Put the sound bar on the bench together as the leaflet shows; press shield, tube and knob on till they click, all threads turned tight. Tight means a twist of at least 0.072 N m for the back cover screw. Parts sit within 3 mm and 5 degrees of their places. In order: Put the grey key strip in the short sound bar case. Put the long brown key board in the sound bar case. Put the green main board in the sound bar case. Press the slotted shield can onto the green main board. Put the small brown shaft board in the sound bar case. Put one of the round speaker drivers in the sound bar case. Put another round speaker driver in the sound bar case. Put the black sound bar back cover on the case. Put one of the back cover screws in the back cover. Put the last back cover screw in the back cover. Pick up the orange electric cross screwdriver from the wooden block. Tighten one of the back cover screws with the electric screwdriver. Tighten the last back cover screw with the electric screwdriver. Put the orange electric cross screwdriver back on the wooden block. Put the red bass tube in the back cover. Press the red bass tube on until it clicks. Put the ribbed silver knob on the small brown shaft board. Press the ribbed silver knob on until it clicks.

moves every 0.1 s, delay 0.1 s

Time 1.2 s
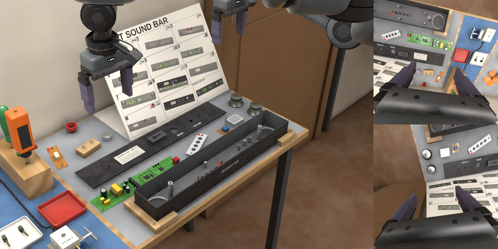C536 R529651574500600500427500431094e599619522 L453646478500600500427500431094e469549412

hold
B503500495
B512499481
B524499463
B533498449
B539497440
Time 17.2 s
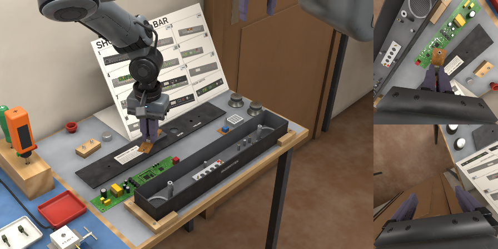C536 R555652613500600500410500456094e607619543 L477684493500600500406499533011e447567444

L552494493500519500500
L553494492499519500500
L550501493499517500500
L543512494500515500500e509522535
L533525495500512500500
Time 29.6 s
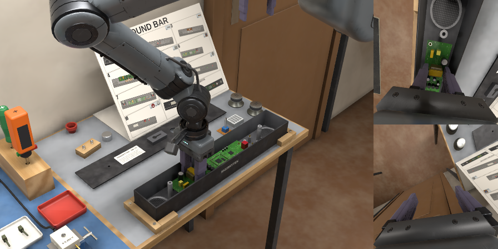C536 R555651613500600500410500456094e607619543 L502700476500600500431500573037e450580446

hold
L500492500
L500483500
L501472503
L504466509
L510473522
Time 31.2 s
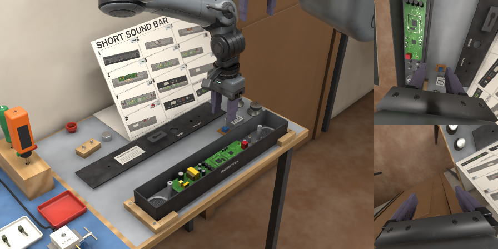C536 R555651613500600500410500456094e607619543 L525686524500600500433500574047e464585491

L522504546
L518513537e528506527
L513521526e524508519
L506522514
L502518505
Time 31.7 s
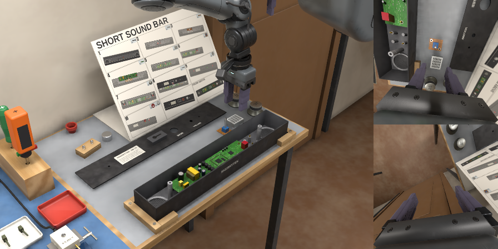C536 R556651613500600500410500456094e607619543 L535692544500600500433501574047e479589507

L500511500
hold
hold
hold
L499505500
L499511500
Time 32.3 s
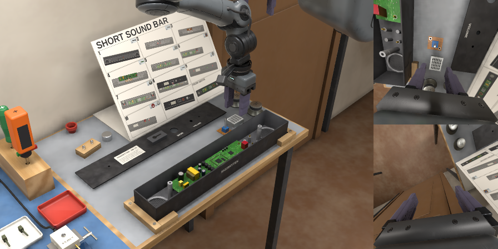C536 R555651613500600500410500456094e607619543 L535696545500600500433500574047e482592507

L500518500
L500521500
L500518500
L500512500
L500506500
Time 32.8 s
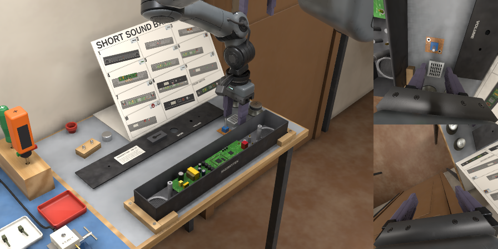C536 R555651613500600500410500456094e607619543 L535705545500600500433500574047e485596507

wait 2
L500500500500500500460
L500500500500500500460
L500500500500500500460
hold
L500500500500500500460
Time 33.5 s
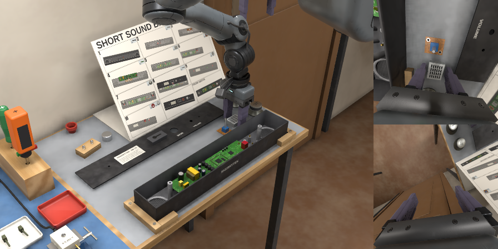C536 R555651613500600500410500456094e607619543 L535707545500600500433500575042e485597507

L500500500500500500490
L500499500500500500490
L500493500500500500490
L499484499
L498472495
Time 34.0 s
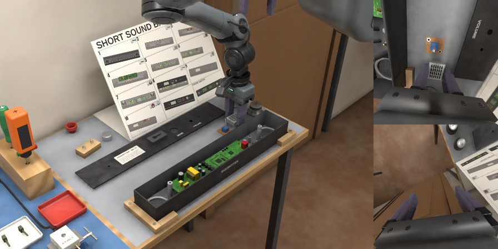C536 R556651613500600500410500456094e607619543 L535704545500600500433500575035e485596507

L497463489e482481498
L494463478
L491470467
L489480458
L487488454500499500500
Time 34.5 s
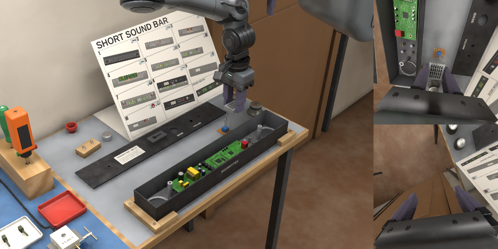C536 R555651613500600500410500456094e607619543 L532687533500600500433500574035e474588502

L486492452
L487492452e478493470
L487492453
L487495454499499500500
L488504457
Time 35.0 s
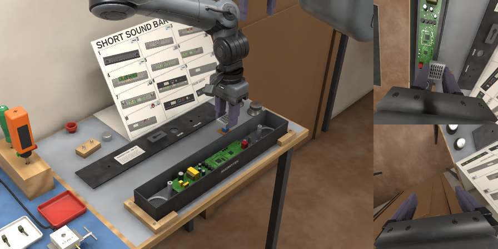C536 R555651614500600500410500456094e607619543 L524682507500600501432500574035e460585485

L490514463
L493526474
L496534485
L498530494e504510494
L500520499501500500500e503506500
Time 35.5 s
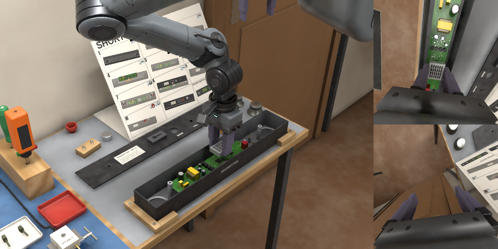C536 R556651613500600500410500456094e607619543 L520694492500600499432500573035e456588469

L500510500
hold
hold
hold
L500501501
L499502501
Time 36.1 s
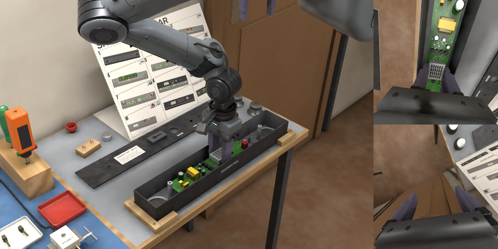C536 R555651613500600500410500456094e607619543 L520698492500600500432500573035e457590469

L500503500
L500504499
L500505500
L500505500
hold
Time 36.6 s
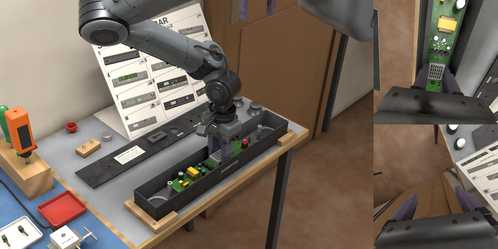C536 R555651613500600500410500456094e607619543 L519700492500600500432500573035e457590469

hold
L500505500
L500508500
L500511500
L500513500
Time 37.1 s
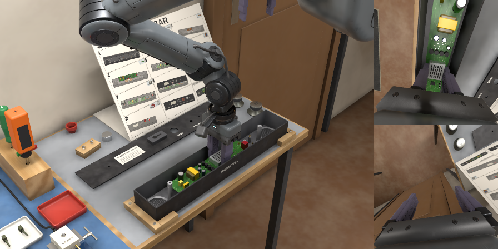C536 R555651613500600500410500456094e607619543 L519700492500600500432500573035e457591469

L500513500
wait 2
L500510500
L500506500
L500503500
L500500500500499500510
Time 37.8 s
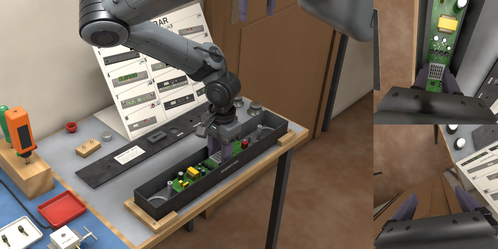C536 R555652613500600500410500456094e607619543 L520700492500600500432500573035e457591469

L500500500500499500507
L500500500500500501500
hold
hold
hold
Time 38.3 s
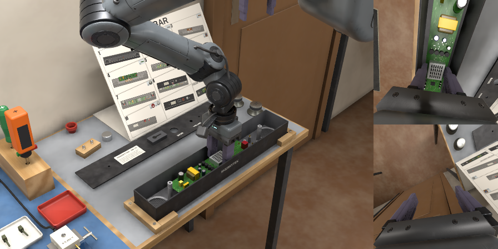C536 R555651613500600500410500456094e607619543 L520700492500600500432500573042e458591469

hold
hold
L500492500
L500483501
L500472504
L501466509e495485510
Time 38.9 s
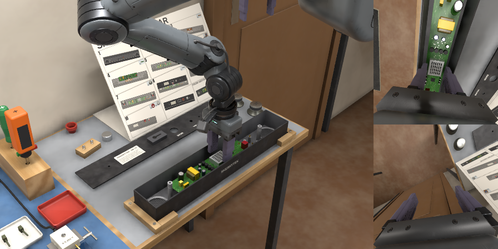C536 R555651613500600500410500456094e607619543 L520695492500600500432499573042e457590469

L503473522e501488523
L506485536
L508494545499499500500
L509498549500499500486
L509500551
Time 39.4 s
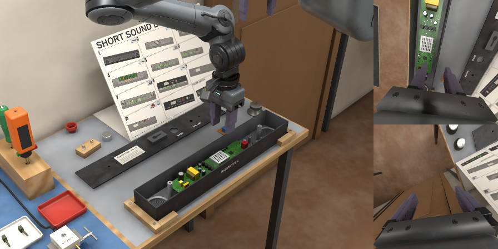C536 R556651613500600500410500456094e607619543 L522685509500600500431500572042e459585481

L509501550
L507507543e518501529
L505514533500499500500
L503517520
L502516508
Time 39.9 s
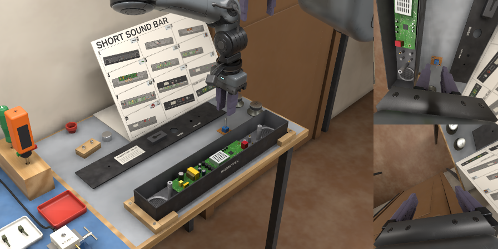C536 R555651613500600500410500456094e607619543 L526689532500600500430500572028e469587497

L500510501
hold
hold
L500506500
L500514500
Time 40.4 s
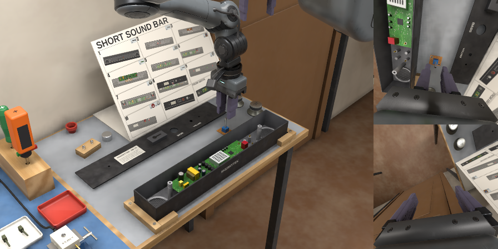C536 R555651613500600500410500456094e607619543 L527693533500600500430500572028e471589498

L500523500
L500528500
L500523500
L500515500
L500507500
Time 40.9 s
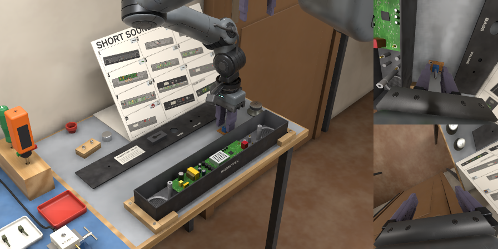C536 R556651613500600500410500456094e607619543 L527704533500600500430500572028e474595497

hold
hold
hold
L500500500500500500472
hold
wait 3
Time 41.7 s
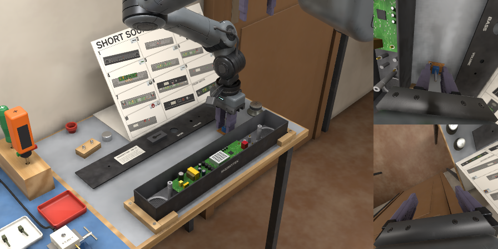C536 R555651613500600500410500456094e607619543 L527706533500600500430500572021e475596497

hold
hold
hold
L500496500
L500490500
L500479501e493488503
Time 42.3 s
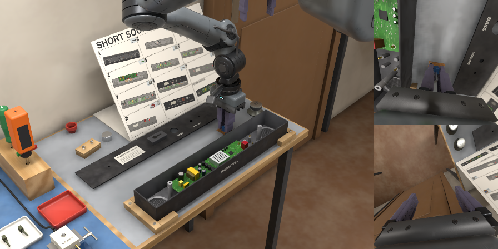C536 R556651613500600500410500456094e607619543 L527704533500600500430500572015e475596497

L500466500e490482504
L503461497e490482502
L509464491e493486502
L518474482499501500500
L526485473
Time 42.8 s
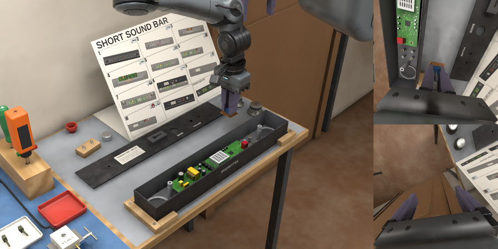C536 R555651613500600500410500456094e607619543 L530687530500600501430499572015e470588498

L530495470500501500500
L530503471
L523513478
L515525487
L506528493500501500500e508513497
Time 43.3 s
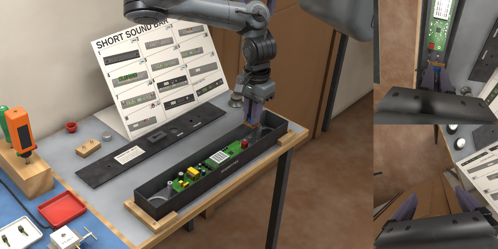C536 R556651613500600500410500456094e607619543 L544688517500600500431500573015e475593500

L502522497
L500514500
hold
hold
hold
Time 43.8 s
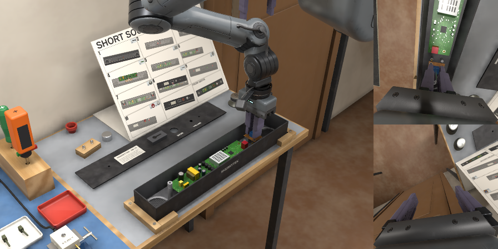C536 R555651613500600500410500456094e607619543 L544697515500600500432500573015e478598499

L498501499
L496501497500499500500
L497501497
L499501498
L500503499
L500505500
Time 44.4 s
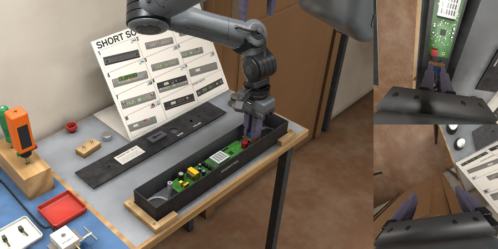C536 R555651613500600500410500456094e607619543 L543697514500600500431499573015e477598497

L500505500
L500505500
hold
L500501500
hold
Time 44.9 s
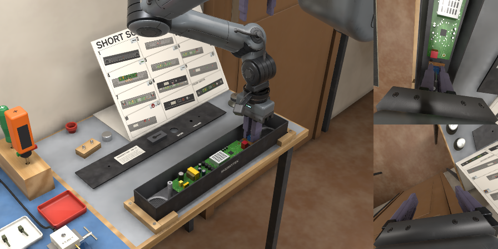C536 R555651613500600500410500456094e607619543 L543700514500600500432500573015e477599497

hold
L500500500500500500510
L500500500500500500507
hold
hold
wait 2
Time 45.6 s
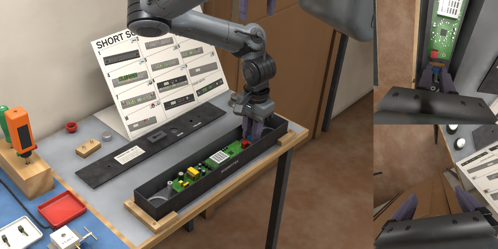C536 R555651613500600500410500456094e607619543 L543700514500600500431500573022e477599497

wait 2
R506500503500501500500 L500493500
R515500507500503500500 L500484500
R527500514500506500500 L500473502
R537500519500509500500e510502504 L501465504500498500500e495483511
R543500522500510500500 L502468512500494500500e500476520
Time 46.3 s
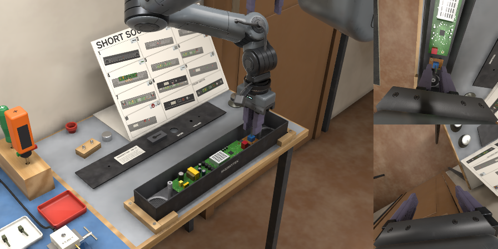C536 R564652618500600500408500462094e609620544 L543691514500600500431500573022e476597498

R544500522500511500500 L504478521499489500500e506478524
R545500523500511500500 L507490533499483500500e512480527
R545500522500510500500 L509499543500478500527e518488525
R543499522500510500500 L509503548500476500500e521498519
R540500520500510499500 L510504548500476500500e523503516
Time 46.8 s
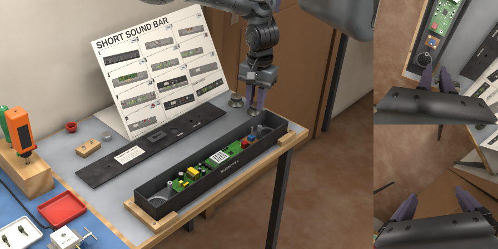C536 R589651630499600500402499481094e617621548 L547683531500600500413500549022e481586510

R530500515500507499500 L510504549500476500500e525504515
R519500509500504500500 L509505547500476500500e525504514
R508500504 L507511539500480500500
L506517528501485500500
L504518516501491500500
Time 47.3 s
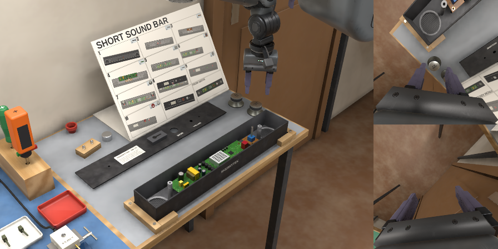C536 R600651636500600500400500490094e622620552 L552687556500600499400500509049e495589518

L501516507
L499509502
L500503500
L500500500
hold
L500500500
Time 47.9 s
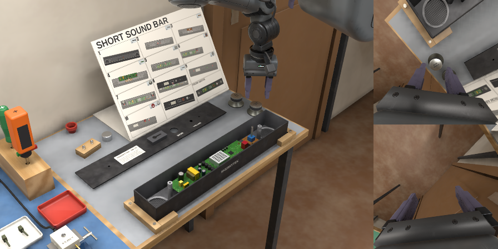C536 R600651636500600500400500490094e622620552 L552693558500600500400500503049e499592519

L500505500
L500511500
L500518499
L500522500
L500519500
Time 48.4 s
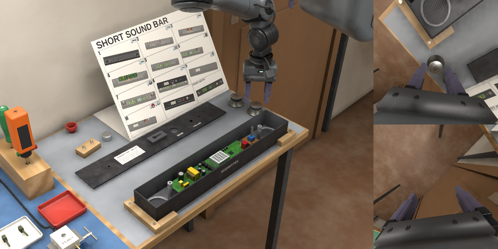C536 R600651636500600500400500490094e622620552 L552699558500600500400500504049e501594518

L500512500
hold
L500501500
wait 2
L500500500500500500460
L500500500500500500460
L500500500500500500460
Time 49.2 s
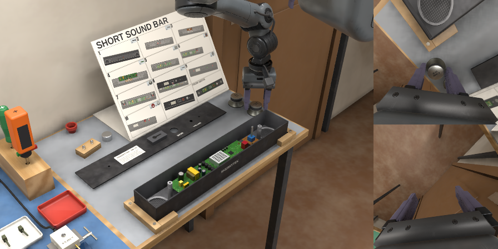C536 R600651636500600500400500490094e622620552 L552703558500600500400500504049e503597517

hold
L500500500500500500461
hold
L500499500
L500493500
L500484500e493490503
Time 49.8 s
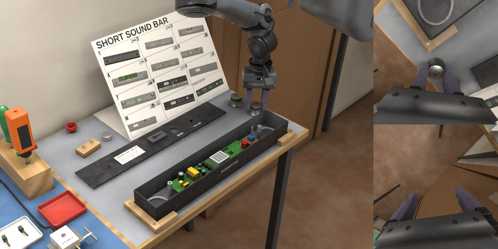C536 R600651636500600500400500490094e622620552 L552703558500600500400500504037e503597517

L500471500e488484505
L500461497500502500500
L501461489500508500500
L503467480499515500500
L505478470499522500500e487486500
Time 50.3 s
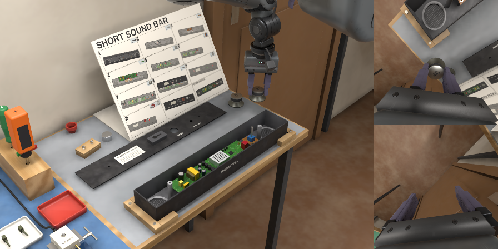C536 R600651636500600500400500490094e622620552 L552687556500600501400500509037e496589519

L507489461500528500500e489482503
L507497456500531500500e493486503
L506501457499530500500e495494500
L506504464499526500500
L505508472500520500500
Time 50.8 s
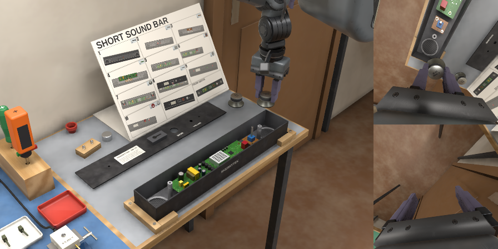C536 R600651635500600500400500490094e622620552 L556681535500600500418500557037e491583519

L503512483500512500500
L501512493500506500500
L500508499
hold
hold
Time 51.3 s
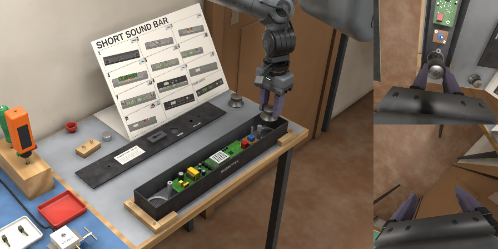C536 R600651636500600500400500490094e622620552 L557687527500600500432500573037e491586518

L500499500
L500500500
L500505500
L500511500
L500520500
L500527500
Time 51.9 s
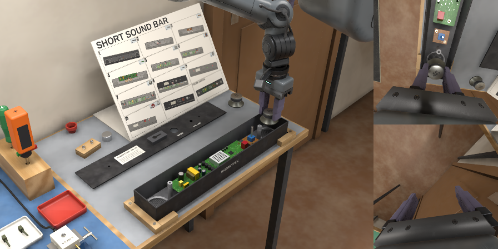C536 R600651636500600500400500490094e622620552 L557690527500600500432500573037e492587517

L500526499
L500519500
L500513501e505504500
L500509500
L500504500
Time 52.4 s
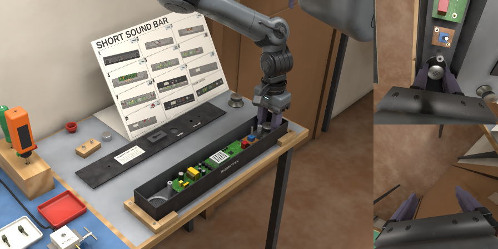C536 R600651636500600500400500490094e622620552 L557702527500600500432500573037e494593515

hold
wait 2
L500500500500500500510
L500500500500500500505
hold
hold
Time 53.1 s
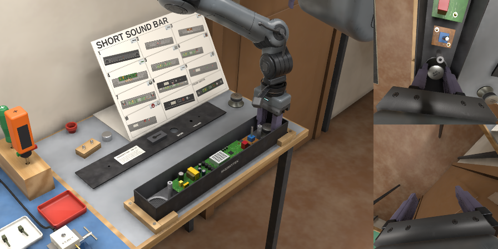C536 R600651636500600500400500490094e622620552 L557702527500600500432500573046e495593515

hold
hold
hold
hold
L500493500
L500484500
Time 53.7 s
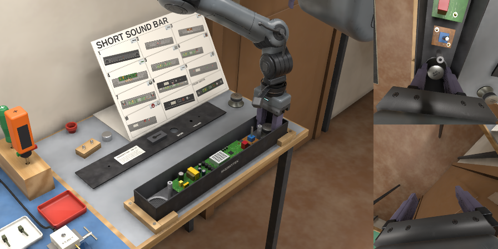C536 R600651636500600500400500490094e622620552 L557702527500600500432500573042e495593515

L499472502
L499464504500501500500
L495468512500504500500
L490478522499508500500e496478509
L486490534499512500500e499480509
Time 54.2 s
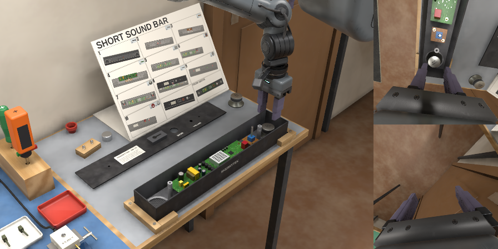C536 R600651636500600500400500490094e622620552 L556688529500600501434500575042e491586517

L482499542500514500507e501485507
L481503545500515500500e504488507
L480504546500515500500e507489508
L480503547501516500500
L480504545501516500500
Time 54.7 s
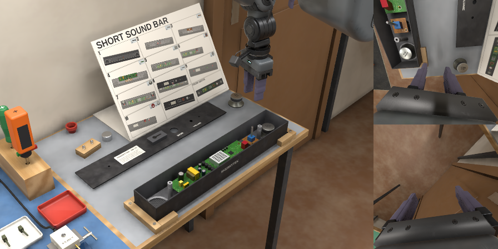C536 R600651636500600500400500490094e622620552 L547686552500600499455501589042e492577522

L483506539500513500500
L487509532500510500500
L492512519501507500500
L496514507
L499509501
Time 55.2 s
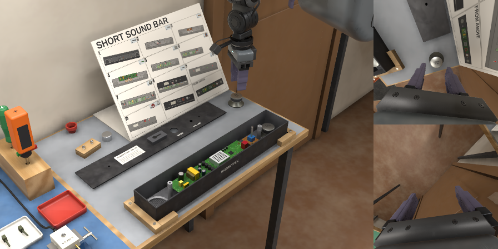C536 R600651636500600500400500490094e622620552 L539691571501600500477500597049e500577526

L501503500500500501500
hold
L500500500500500500500
L499501500
L500505500
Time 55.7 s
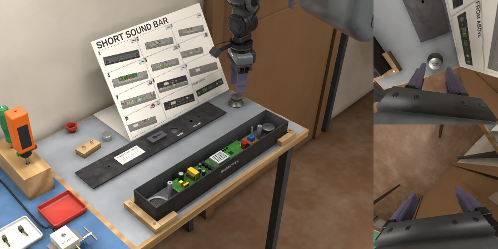C536 R600651636500600500400500490094e622620552 L538693571500600500477500597049e501579526

L501510499
L500517498
L499522498
L500519499
L501512500
